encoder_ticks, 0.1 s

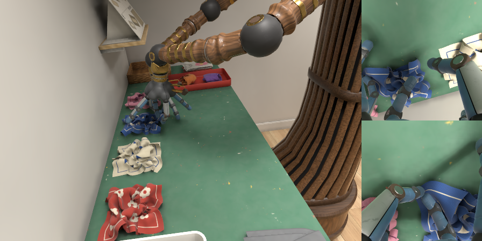R joints 16 61 -93 52 67 -70 1, 791 -88 20, 0 0 -100, 77 64 0, 0, tips 0 -6 176, 126 0 171, 0 12 174, -127 0 172. L joints 28 64 -95 74 59 -74 -16, 788 115 98, 14 0 -99, -38 92 -5, 38, tips 0 28 179, 146 0 157, 0 -29 179, -146 0 158. Torso joints 478. Base. Camera 706 1048 644, -1 -85 -52, -99 7 -10
2229,2744,993,2639,2816,1246,2062,0,0,-6,176,126,0,171,0,12,174,-127,0,172,2370,2776,971,2893,2722,1206,1861,38,0,28,179,146,0,157,0,-29,179,-146,0,158,478,0,0,2048

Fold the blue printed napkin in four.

2228,2747,996,2641,2817,1242,2062,38,0,-29,179,142,0,160,0,30,179,-143,0,161,2370,2776,971,2893,2722,1206,1861,38,0,28,179,146,0,158,0,-29,179,-146,0,158,478,0,0,2048
